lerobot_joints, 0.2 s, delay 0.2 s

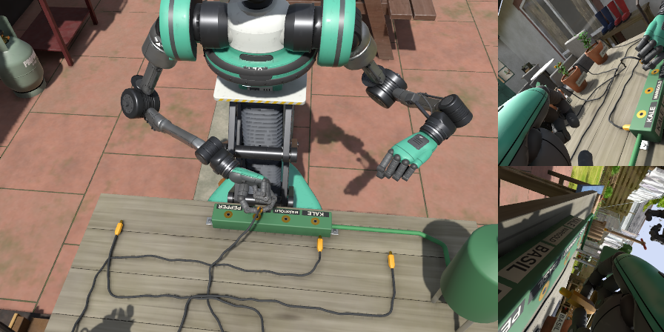R joints 15 35 -46 122 -144 29 97, 468 41 89, 87 28 -40, -32 95 -2, 3, tips 18 34 105, 18 58 107, 6 45 63, -10 43 56, -22 42 51. L joints -10 30 45 123 94 -87 -49, 402 347 196, 28 -30 -91, -60 68 -41, 18, tips 17 -24 106, 17 -70 108, 6 -43 74, -10 -40 66, -21 -39 60. Torso joints 280. Base. Camera 1066 112 1035, -62 -10 -78, -11 99 -4
{"right_j1.pos": 14.6, "right_j2.pos": 34.5, "right_j3.pos": -45.9, "right_j4.pos": 121.9, "right_j5.pos": -144.3, "right_j6.pos": 28.9, "right_j7.pos": 97.2, "right_grip.pos": 3, "right_thumb_x.pos": 17.8, "right_thumb_y.pos": 34.0, "right_thumb_z.pos": 105.4, "right_index_x.pos": 18.4, "right_index_y.pos": 58.3, "right_index_z.pos": 107.0, "right_middle_x.pos": 6.5, "right_middle_y.pos": 45.2, "right_middle_z.pos": 63.0, "right_ring_x.pos": -9.9, "right_ring_y.pos": 43.1, "right_ring_z.pos": 55.8, "right_little_x.pos": -21.9, "right_little_y.pos": 41.7, "right_little_z.pos": 50.9, "left_j1.pos": -10.2, "left_j2.pos": 30.4, "left_j3.pos": 45.2, "left_j4.pos": 123.1, "left_j5.pos": 94.5, "left_j6.pos": -87.4, "left_j7.pos": -49.1, "left_grip.pos": 18, "left_thumb_x.pos": 17.2, "left_thumb_y.pos": -24.0, "left_thumb_z.pos": 106.4, "left_index_x.pos": 16.9, "left_index_y.pos": -69.7, "left_index_z.pos": 107.9, "left_middle_x.pos": 6.3, "left_middle_y.pos": -43.5, "left_middle_z.pos": 74.4, "left_ring_x.pos": -9.9, "left_ring_y.pos": -40.1, "left_ring_z.pos": 66.3, "left_little_x.pos": -21.4, "left_little_y.pos": -39.3, "left_little_z.pos": 59.7, "t1.pos": 279.6, "forward.pos": 0.0, "left.pos": 0.0, "turn_left.pos": 0.0}

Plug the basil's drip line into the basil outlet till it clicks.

{"right_j1.pos": 15.0, "right_j2.pos": 35.1, "right_j3.pos": -46.1, "right_j4.pos": 121.1, "right_j5.pos": -143.0, "right_j6.pos": 27.9, "right_j7.pos": 96.5, "right_grip.pos": 0, "right_thumb_x.pos": 19.5, "right_thumb_y.pos": 48.6, "right_thumb_z.pos": 97.9, "right_index_x.pos": 21.6, "right_index_y.pos": 43.4, "right_index_z.pos": 98.4, "right_middle_x.pos": 6.5, "right_middle_y.pos": 44.4, "right_middle_z.pos": 62.6, "right_ring_x.pos": -10.0, "right_ring_y.pos": 43.3, "right_ring_z.pos": 55.6, "right_little_x.pos": -21.4, "right_little_y.pos": 41.4, "right_little_z.pos": 50.9, "left_j1.pos": -10.2, "left_j2.pos": 30.3, "left_j3.pos": 45.3, "left_j4.pos": 123.0, "left_j5.pos": 94.4, "left_j6.pos": -87.4, "left_j7.pos": -49.2, "left_grip.pos": 19, "left_thumb_x.pos": 17.2, "left_thumb_y.pos": -23.9, "left_thumb_z.pos": 106.4, "left_index_x.pos": 16.5, "left_index_y.pos": -69.8, "left_index_z.pos": 107.9, "left_middle_x.pos": 6.3, "left_middle_y.pos": -44.0, "left_middle_z.pos": 73.8, "left_ring_x.pos": -10.0, "left_ring_y.pos": -40.9, "left_ring_z.pos": 66.3, "left_little_x.pos": -21.0, "left_little_y.pos": -39.3, "left_little_z.pos": 59.0, "t1.pos": 279.6, "forward.pos": 0.1, "left.pos": 0.0, "turn_left.pos": 0.0}
